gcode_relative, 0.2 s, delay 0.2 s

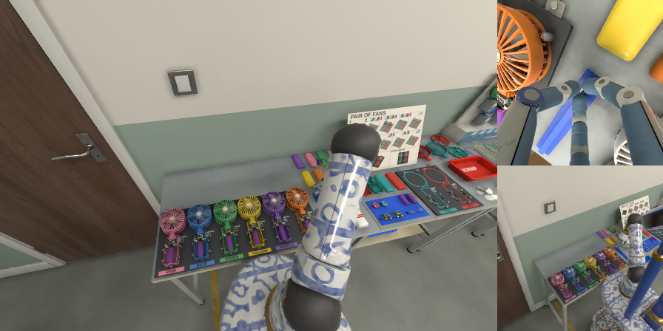R 459 -272 29, 3 37 -93, -7 -93 -37, 7, tips 0 -10 146, 11 6 147, -11 5 146. Base. Camera 41 134 731, 67 -14 -73, -20 -98 0

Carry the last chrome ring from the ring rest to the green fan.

G91 G1 X0.1 Y0.6 Z9.1 A0.0 B0.0 C0.0 S3.3
